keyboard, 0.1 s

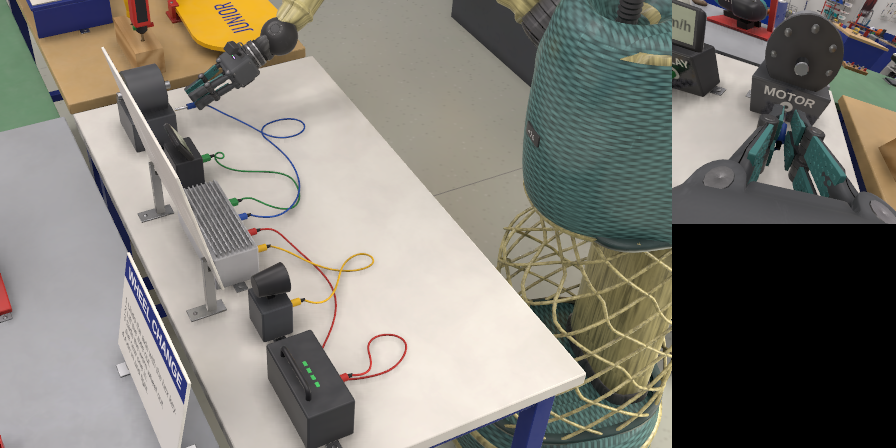R -296 1246 1824, -80 45 -40, -45 0 89, 13. Camera 1313, 1 67 74, 100 -2 0

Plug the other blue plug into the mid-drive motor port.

> a1 f1 x13
